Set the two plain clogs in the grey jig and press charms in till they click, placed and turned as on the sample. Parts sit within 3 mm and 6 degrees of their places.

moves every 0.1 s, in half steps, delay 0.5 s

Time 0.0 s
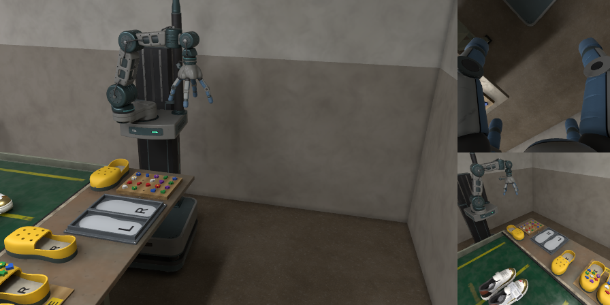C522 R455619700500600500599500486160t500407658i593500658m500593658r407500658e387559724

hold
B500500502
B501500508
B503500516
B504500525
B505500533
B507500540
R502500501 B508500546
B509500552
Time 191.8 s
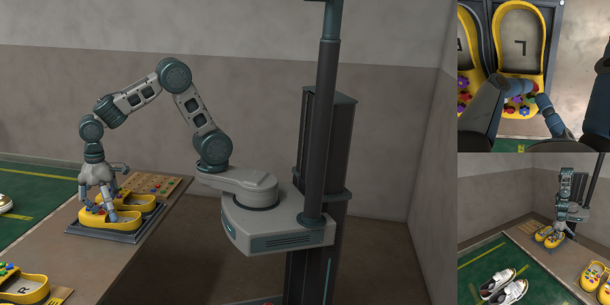C522 R398664531501600500418501442010t500486657i624500638m500515657r376500638e456563553

Rt500504498i499500501m500494497r501500501
R502502501t500504498i497500503r503500503
R502506501t500507497i495500504m500490495r505500504
R500506500t500504498i494500505m500494497r506500505
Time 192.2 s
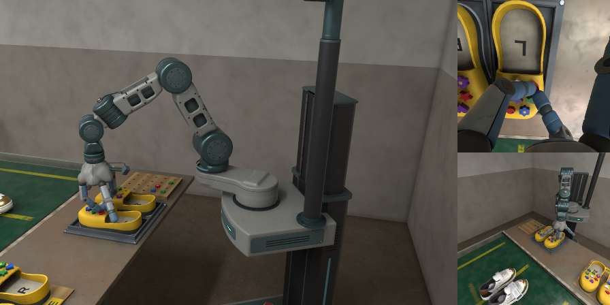C522 R398664531501600500418501442000t500493658i624500638m500509658r376500638e456563553

R498504499500502500500i495500504r505500504
R500504500500510500500t500504498i494500505m500493497r506500505
R500504500500516500500t500507496i493500505m500488494r507500505
R500504500500514500500t500508496i493500505m500487493r507500505
R500502500i493500504r507500505
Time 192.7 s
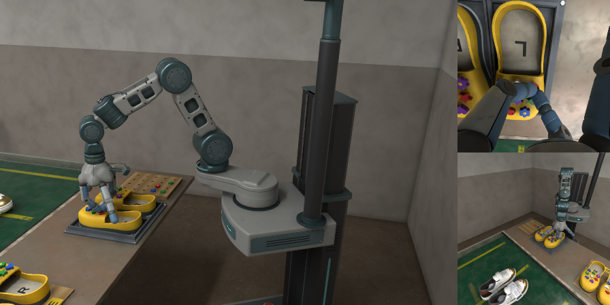C522 R398665531501600500418501442000t500494657i620500641m500508657r379500641e456563553

R500498500i493500505r507500505
R500496500i494500504r506500504
Rt500502497i501500500m500494495r499500499
R501496498t500492499i510500493m500505498r489500492
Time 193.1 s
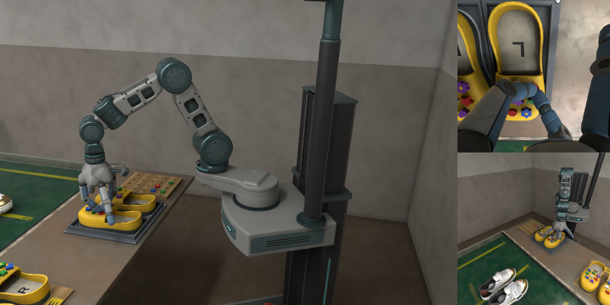C522 R398665531500600500414500448000t500494657i613500647m500508657r387500647e456563552

Rt500486500i512500491m500513500r485500489
Rt500487501m500513501r485500488
Ri508500494
Ri508500493
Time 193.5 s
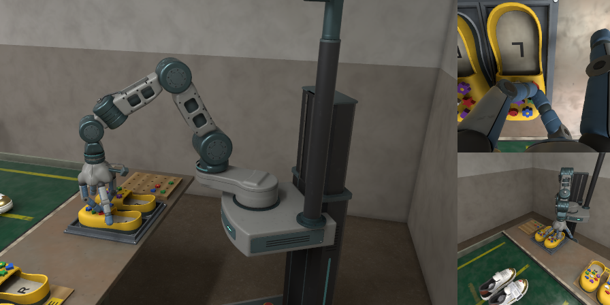C522 R398664531501600500414501450000t500494657i606500652m500508657r394500652e456563552

Ri506500495
hold
hold
Rt500505500m500495500
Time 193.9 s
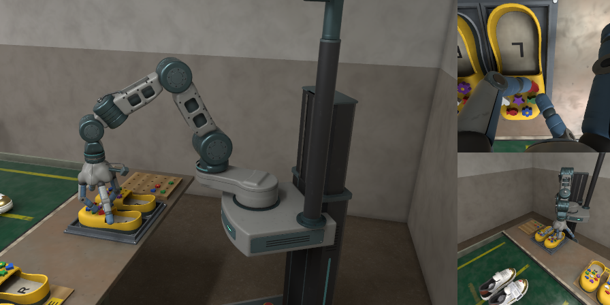C522 R398664531501600500414501450019t500481657i617500644m500519657r379500641e456563552

hold
Rt500505500
Rt500505500m500495500
Rt500505500m500495500
Rt500505500m500495500
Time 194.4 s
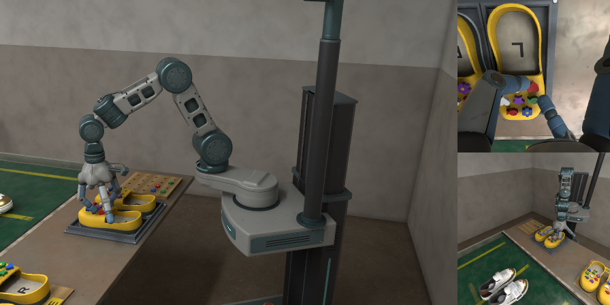C522 R398664531501600500414501450023t500479658i624500638m500521657r376500638e456563552

Rt500505500m500495500
Rt500505500m500495500
Rt500505500m500495500
Rt500501499m500499499
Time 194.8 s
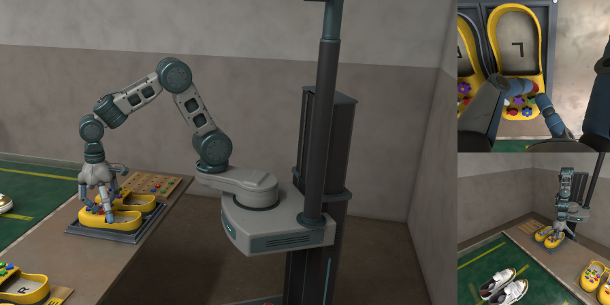C522 R398664531501600500414501450010t500486658i624500638m500515657r376500638e456563552

R499502502t500505498i499500501m500494497r502500502
R499506502i496500503r505500505
R497510501t500507497i495500504m500490495r506500505
R500514500t500504498i494500505m500494497r506500505
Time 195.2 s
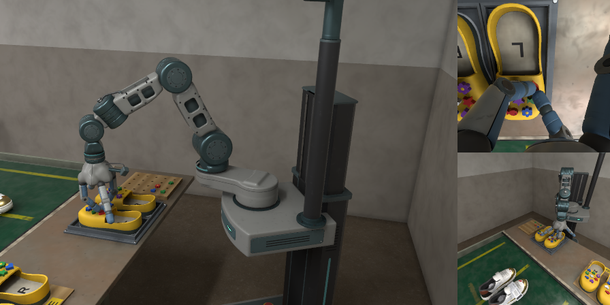C522 R398664531501600500414501450000t500492658i624500638m500509658r376500638e456563552

R500518500t500504498i493500505m500493497
R500524500t500507496i493500505m500488494r506500505
R498526499t500508495i493500505m500487493r507500505
Ri493500505r507500505
R500526500t500508496i493500505r505500504
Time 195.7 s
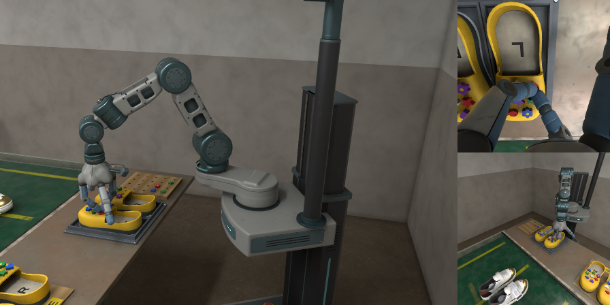C522 R398665531501600500414501450000t500494657i620500641m500509657r380500641e456563552

Ri493500504r506500504
Ri493500504
R500514500i493500504r502500501
R500498500i493500504r502500501
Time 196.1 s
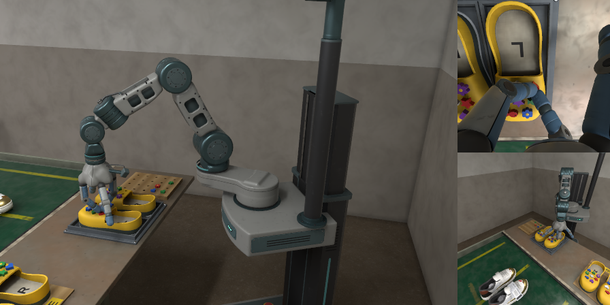C522 R398665531500600500414500450000t500494657i613500647m500508657r386500647e455563552

R508484517t500506497i497500501m500490495r499500499
R523474548t500497499i509500494m500499498r492500494
R539478583t500487500i521500486m500510500r487500491
R549490605t500485501i519500488m500514501r486500490
